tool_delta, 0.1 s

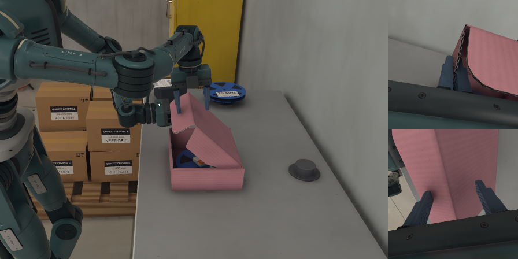R 24 533 1113, 12 99 0, 98 -12 13, 72. L 27 591 1220, 99 -9 14, 14 -6 -99, 3. Base. Camera 743, 3 48 88, 100 -5 0

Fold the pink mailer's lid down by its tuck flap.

R498508519501499500497 L502500501501499499502 B500500500
